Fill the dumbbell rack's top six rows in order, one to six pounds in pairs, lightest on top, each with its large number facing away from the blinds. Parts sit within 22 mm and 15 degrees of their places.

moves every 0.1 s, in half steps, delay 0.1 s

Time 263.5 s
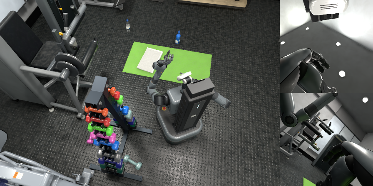C559 R600972571426563525440422519052t517512623i527581625m506581624r478644597e697941487 L551816533534414537476530592049t517486623i527421625m506420624r487460566e511949524

B574507584
B574507582
B574507582
B573507582
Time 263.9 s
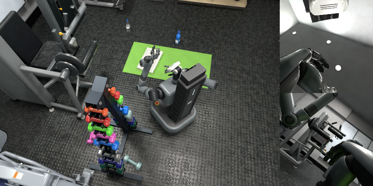C559 R558972598422563505437422502052t517512623i527581625m506581624r478644597e673941542 L520816548523414545453530583049t517486623i527421625m506420624r487460566e484949529

B573507581
L499500498 B572506580
B571506579
B568506577
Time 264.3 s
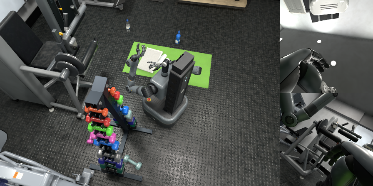C559 R511972613424563485439422487052t517512623i527581625m506581624r478644597e637941587 L488816554511414549434530569049t517486623i527421625m506420624r487460566e458949527

B568506576
B564505570
B562505567
B559504563
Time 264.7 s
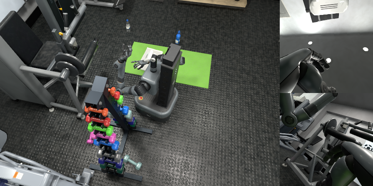C559 R472972615428563470443422474052t517512623i527581625m506581624r478644597e605941613 L461816553501414550421530553049t517486623i527421625m506420624r487460566e440949521

B556504560
B552503555
B549503551
B544502545
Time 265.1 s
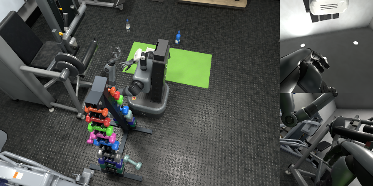C559 R431972609436563455450422463052t517512623i527581625m506581624r478644597e556941638 L434816546490414549411530535049t517486623i527421625m506420624r487460566e418949509

B540502541
B535501535
R503500501 B531501530
B526501525
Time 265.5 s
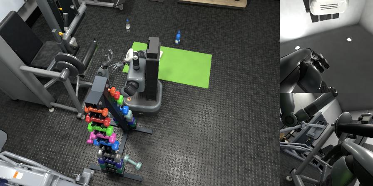C559 R408972602443563448455422456052t517512623i527581625m506581624r478644597e528941646 L418816540484414548408530524049t517486623i527421625m506420624r487460566e407949501

B521501520
B516500514
L501500502 B510500508
B505500504
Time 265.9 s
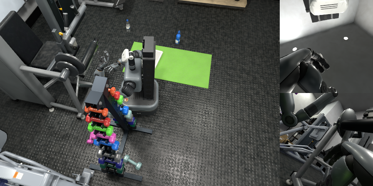C559 R398972598445563445457422454052t517512623i527581625m506581624r478644597e517941648 L411816537482414547407530519049t517486623i527421625m506420624r487460566e403949497

hold
hold
hold
B500500497
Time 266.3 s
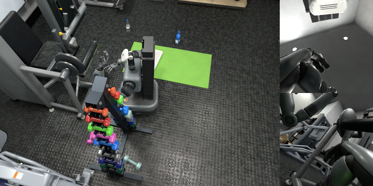C559 R397972598445563445457422454052t517512623i527581625m506581624r478644597e516941649 L411816537482414547407530519049t517486623i527421625m506420624r487460566e402949497

B500500488
B501500475
B501500461
R501500502 L499500503 B501500449
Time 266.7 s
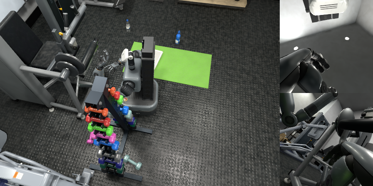C559 R400972603442563448454422457052t517512623i527581625m506581624r478644597e522941646 L410816541485414548408530525049t517486623i527421625m506420624r487460566e398949502

B500500439
B500500433
B501500427
B502500424
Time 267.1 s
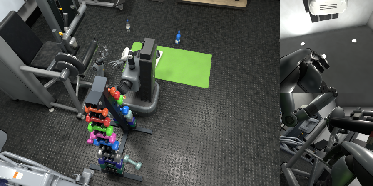C559 R413972619433563461447422467052t517512623i527581625m506581624r478644597e540941637 L410816556494414550414530542049t517486623i527421625m506420624r487460566e391949520

B501500422
B501500424
B501500427
B501500434
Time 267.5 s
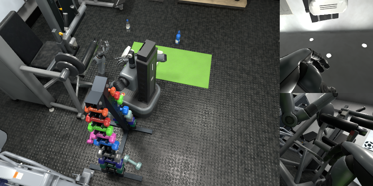C559 R428972631426563475441422478052t517512623i527581625m506581624r478644597e555941626 L413816570504414550425530558049t517486623i527421625m506420624r487460566e388949536

B501500441
B501500452
B501500463
B501500476
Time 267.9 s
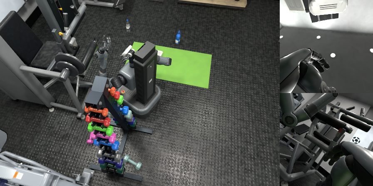C559 R444972640423563488438422489052t517512623i527581625m506581624r478644597e569941609 L418816583513414549436530571049t517486623i527421625m506420624r487460566e387949556

L499500498 B501500490
R497500499
L499500498
hold
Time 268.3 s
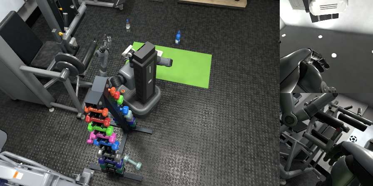C559 R445972640423563490438422490052t517512623i527581625m506581624r478644597e569941608 L418816584514414548438530572049t517486623i527421625m506420624r487460566e387949558

hold
L504514516494498500500t500501500i500498500m500499500
L509532531486498504500
L512548549478496505500i500499500
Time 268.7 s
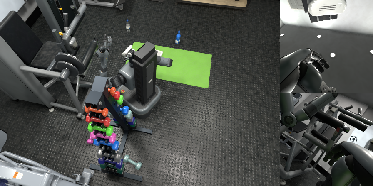C559 R445972640423563490438422490052t517512623i527581625m506581624r478644597e569941608 L419819587514416552437533570051t517487623i527419625m506420624r487460566e387950555

L515558561473494507500
L517564567471494508500
L518566568468494507500
L520568570466494508500
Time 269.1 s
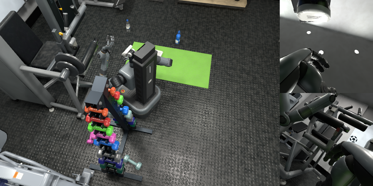C559 R445972640423563490438422490052t517512623i527581625m506581624r478644597e569941608 L423833602515430570432544559051t517487623i527419625m506419624r487460566e384954545

L521568571466494508500
L519568572468494507500
L517570573469494509500
L516570569467494509500
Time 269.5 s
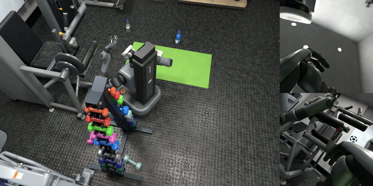C559 R445972640423563490438422490052t517512623i527581625m506581624r478644597e569941608 L427849618515449585427552544051t517487623i527419625m506419624r487460566e379953538

L515572567467492509500
L513574562469492509500
L511580558470494510500
L508584551470494512500
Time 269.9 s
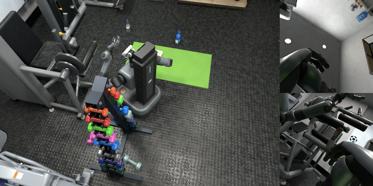C559 R445972640423563490438422490052t517512623i527581625m506581624r478644597e569941608 L430866632513471595421555527051t517487623i527419625m506419624r487460566e374948533

L504588546472494512500
L498592536475494513500
L494598528476494516500
L491598519478494516500
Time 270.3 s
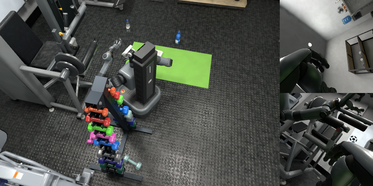C559 R445972640423563490438422490052t517512623i527581625m506581624r478644597e569941608 L430887640510490599415551513051t517487623i527419625m506419624r487460566e370944527

L486600514479494517500
L483600507481496517500
L484602502483496516500
L483602501484496518500
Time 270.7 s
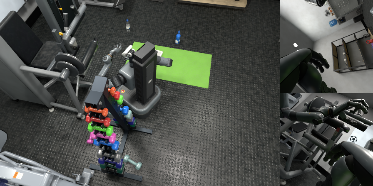C559 R445972640423563490438422490052t517512623i527581625m506581624r478644597e569941608 L426910642506505600409541503051t517487623i527419625m506419624r487460566e368942519

L480600500484496518500
L479600496484496518500
L479600491483496516500
L476600488484496518500
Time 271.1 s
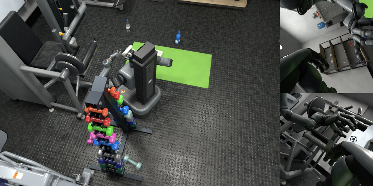C559 R445972640423563490438422490052t517512623i527581625m506581624r478644597e569941608 L422932641501517598404529496051t517487623i527419625m506419624r487460566e367940513

L473596483484498518500
L472594475484498518500
L469592467484498518500
L464586461484500518500
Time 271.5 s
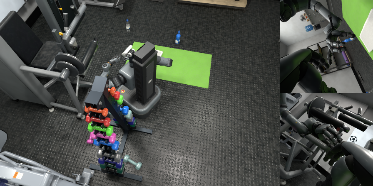C559 R445972640423563490438422490052t517512623i527581625m506581624r478644597e569941608 L415953636496528596402515492051t517487623i527419625m506419624r487460566e366937506

L461584453484502518500
L461578447485502517500
L458574442485502517500
L456570436485502515500
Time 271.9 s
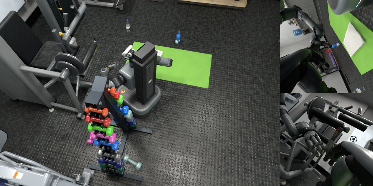C559 R445972640423563490438422490052t517512623i527581625m506581624r478644597e569941608 L406971624493538592400501492051t517487623i527419625m506419624r487460566e367932497

L456566436485502515500
L455566434485504517500
L456566432486504514500
L457564429486502514500
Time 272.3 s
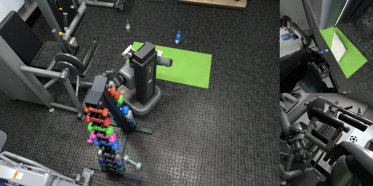C559 R445972640423563490438422490052t517512623i527581625m506581624r478644597e569941608 L397985610491546588401490495051t517487623i527419625m506419624r487460566e369926488

L457562429485500515500
L459560428484500513500
L460560426486500512500
L463556422485498511500
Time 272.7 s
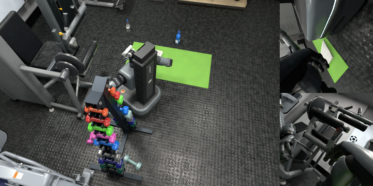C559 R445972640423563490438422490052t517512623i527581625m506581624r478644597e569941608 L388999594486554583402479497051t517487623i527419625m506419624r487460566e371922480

L462554420485496511500
L466552419487496510500
L469550415486494508500
L468548412485492506500
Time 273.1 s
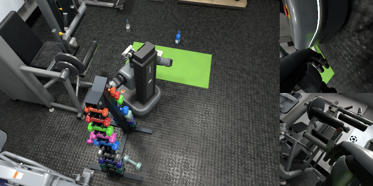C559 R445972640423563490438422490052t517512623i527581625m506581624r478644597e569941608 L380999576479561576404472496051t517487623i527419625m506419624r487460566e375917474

L470544413485492506500
L472542412485490506500
L474542411485490506500
L473542409484490504500
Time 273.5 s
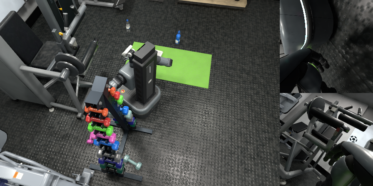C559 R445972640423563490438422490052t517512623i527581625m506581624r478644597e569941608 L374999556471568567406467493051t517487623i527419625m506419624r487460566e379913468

L475538409484490504500
L475536409485490506500
L476536406485490506500
L476534406485490506500
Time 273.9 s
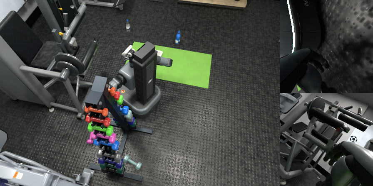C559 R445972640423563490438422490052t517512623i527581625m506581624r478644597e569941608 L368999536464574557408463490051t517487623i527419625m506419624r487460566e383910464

L478532405485490506500
L481528402483492505500
L483522401483494505500
L484516398483494507500
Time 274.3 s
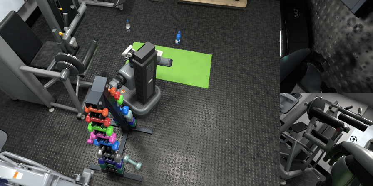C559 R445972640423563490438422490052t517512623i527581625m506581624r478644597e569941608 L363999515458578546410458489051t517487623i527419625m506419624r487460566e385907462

L487510397483494507500
L489506396483494507500
L492502397484496509500
L494500396482496510500
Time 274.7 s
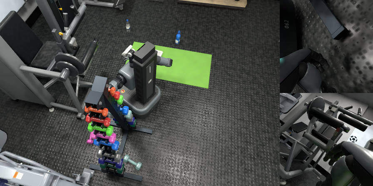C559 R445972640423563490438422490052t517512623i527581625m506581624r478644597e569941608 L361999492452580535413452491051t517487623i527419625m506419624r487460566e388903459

L494498396482496508500
L494496396482496508500
L496496396483498507500e506482498
L494496396483498507500e506486498
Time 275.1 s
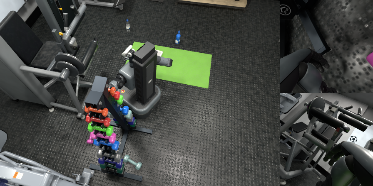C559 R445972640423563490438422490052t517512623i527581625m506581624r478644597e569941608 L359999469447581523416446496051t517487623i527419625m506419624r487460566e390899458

L494494398482498508500e508494494
L496494396482496508500e508496494
L494494398483496507500
L496496406483498507500
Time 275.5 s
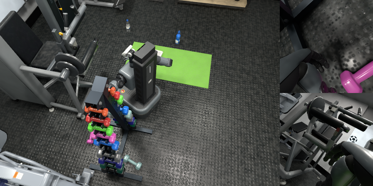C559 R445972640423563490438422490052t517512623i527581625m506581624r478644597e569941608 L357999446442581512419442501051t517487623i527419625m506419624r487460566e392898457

L498496416485498506500
L497496436490498506500
L499498455493498505500
L500500478
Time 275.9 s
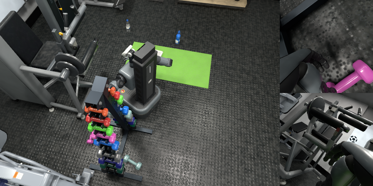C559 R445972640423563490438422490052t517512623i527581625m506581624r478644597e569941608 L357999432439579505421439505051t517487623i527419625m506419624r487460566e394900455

L500500494
L498500501498500501500
hold
hold
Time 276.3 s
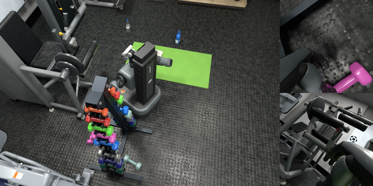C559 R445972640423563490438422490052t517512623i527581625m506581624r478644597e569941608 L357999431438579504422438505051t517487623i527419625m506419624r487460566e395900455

L485512500500500494500
L469524498499498487500
L456536499499498483500
L455542495499498481500
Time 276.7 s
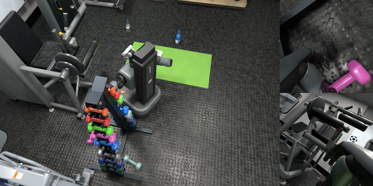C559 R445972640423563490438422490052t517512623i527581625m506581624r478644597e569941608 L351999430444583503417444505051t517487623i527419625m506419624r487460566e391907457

L456544499498500486500
L466542501499500492500
L472538501
L477536501
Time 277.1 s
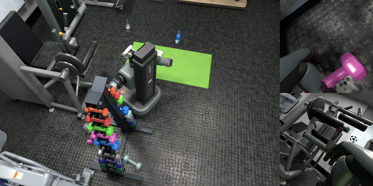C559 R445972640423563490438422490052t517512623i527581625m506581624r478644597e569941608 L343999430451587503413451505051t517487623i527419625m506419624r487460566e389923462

L483530501
L487524501
L493514499
L496504500
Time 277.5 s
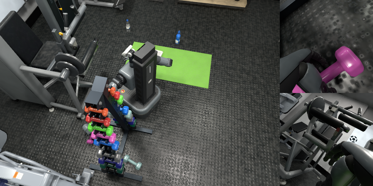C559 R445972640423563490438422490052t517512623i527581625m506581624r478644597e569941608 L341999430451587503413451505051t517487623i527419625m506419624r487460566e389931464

hold
hold
L502500499t500497500i500503500m500502500
L501500497t500495500i500505500m500504500
Lt500495500m500504500
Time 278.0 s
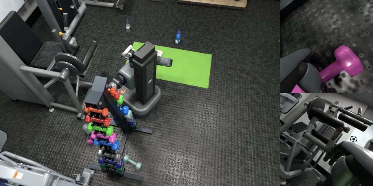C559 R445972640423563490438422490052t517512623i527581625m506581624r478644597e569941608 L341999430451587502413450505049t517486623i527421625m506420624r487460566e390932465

Lt500496500i500505500m500504500
Lt500496500i500505500m500504500
Li500505500m500504500
Lt500497500i500505500m500504500
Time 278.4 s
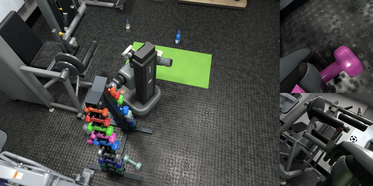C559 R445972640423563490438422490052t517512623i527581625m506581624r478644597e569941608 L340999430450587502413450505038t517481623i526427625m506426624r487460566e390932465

Lt500497500i500505500m500504500
Lt500497500i500505500m500504500
Lt500497500i500499500m500504500
Lt500497500i500499500m500504500
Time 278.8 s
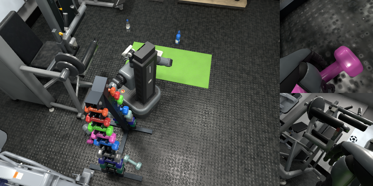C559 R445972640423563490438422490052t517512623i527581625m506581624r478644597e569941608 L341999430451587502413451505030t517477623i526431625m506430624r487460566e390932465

Lt500496500m500499500
hold
Lt500496500
Lt500497500
Lt500497500
Lt500497500
Lt500497500
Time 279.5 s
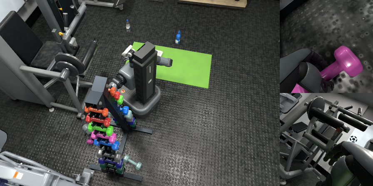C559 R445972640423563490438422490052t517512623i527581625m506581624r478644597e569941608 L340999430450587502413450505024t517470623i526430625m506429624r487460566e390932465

Lt500497500
Lt500496499i500504499m500503499
Lt501486495i499510497m500508497r500499498
Lt503476490i499515496m500513495r500500497
Lt503474489i499515496m500513495
Lt503475490r500500497
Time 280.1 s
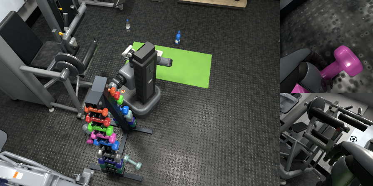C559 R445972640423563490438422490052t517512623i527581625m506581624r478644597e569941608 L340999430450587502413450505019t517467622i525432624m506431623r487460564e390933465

Lr500500497
L502496499
L502480499r500500497
L502460499501500502500
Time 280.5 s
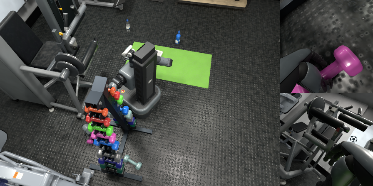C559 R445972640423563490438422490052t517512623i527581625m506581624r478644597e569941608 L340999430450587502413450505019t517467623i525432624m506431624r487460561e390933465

L499432498500500506500
L494406492498500512500r500499498
L500380494500500515500
L503376497501500517500
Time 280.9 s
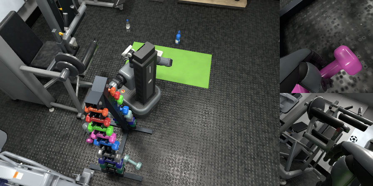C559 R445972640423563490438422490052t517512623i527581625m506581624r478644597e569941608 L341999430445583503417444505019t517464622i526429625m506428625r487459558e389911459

L502386499501500519500m500516494r500499499
L500404500501500517500
L502424499500502511500
L501440497499502509500
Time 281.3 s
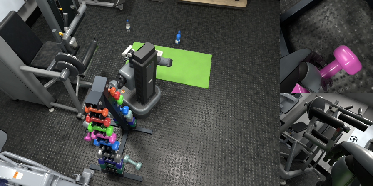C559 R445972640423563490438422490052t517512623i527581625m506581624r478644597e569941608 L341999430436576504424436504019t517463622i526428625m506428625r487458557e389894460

L501464497
hold
L501488497
hold
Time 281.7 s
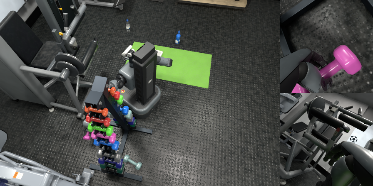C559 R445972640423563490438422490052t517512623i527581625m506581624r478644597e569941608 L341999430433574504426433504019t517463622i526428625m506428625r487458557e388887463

hold
R501498502 L502484499
R501490502e500490500 L502478499e498482505
R501482502e500480500 L502468499e499474503
R502476499e499472498 L504462498e499466503
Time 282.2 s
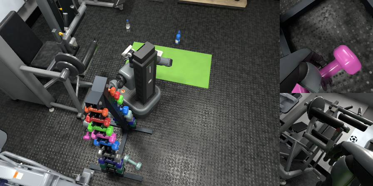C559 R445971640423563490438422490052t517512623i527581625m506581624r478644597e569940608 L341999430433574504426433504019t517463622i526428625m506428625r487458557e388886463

R502470499e499466498 L503456501e499460503
R501460502e500460500 L503448501e499452503
R501452502e500454500 L502440499e498446505
R501448502e503452501 L502436499e497442508
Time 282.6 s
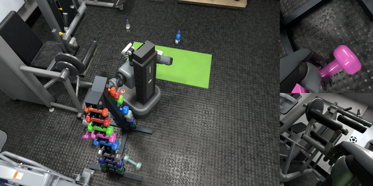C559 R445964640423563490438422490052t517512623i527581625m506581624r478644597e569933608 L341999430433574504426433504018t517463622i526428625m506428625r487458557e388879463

R503450501e503452501 L504436498e498442510
R503454501e503456501 L503438501499498498500e497444508
R500460500e500460500 L503448501e498452505
R500460500e500460500 L503448501e499454503
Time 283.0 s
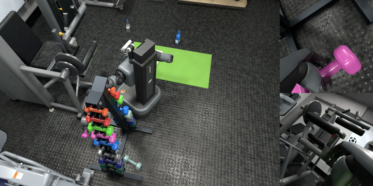C559 R445951640423563490438422490052t517512623i527581625m506581624r478644597e570921608 L341995430433575504426433504018t517463622i526428625m506428625r487458557e388866464

R501460502e500460500 L504448498e500452504
R503460501e500460500 L501448502e500452504
R503464501e499462498 L504450498e499454503
R501460502e499460498 L504448500e498450505
